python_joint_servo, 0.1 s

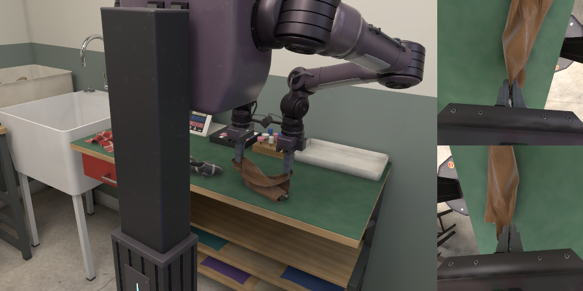R joints 70 29 -101 99 -72 -20 66, 393 -84 911, 0 0 -100, 100 5 0, 2. L joints 70 30 -103 100 -70 -21 71, 388 94 901, 0 0 -100, -100 -5 0, 4. Torso joints 874. Base. Camera -565 -488 1404, 76 53 -38, 58 -81 2
right.servo_j([1.226, 0.500, -1.757, 1.729, -1.262, -0.353, 1.155])
right.gripper.move(0.002)
left.servo_j([1.227, 0.522, -1.796, 1.743, -1.223, -0.365, 1.243])
left.gripper.move(0.004)
torso.move(0.874)
base.move(0.000, 0.000, 0.000)

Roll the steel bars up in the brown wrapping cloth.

right.servo_j([1.212, 0.492, -1.765, 1.712, -1.245, -0.363, 1.144])
right.gripper.move(0.001)
left.servo_j([1.205, 0.532, -1.811, 1.715, -1.185, -0.377, 1.201])
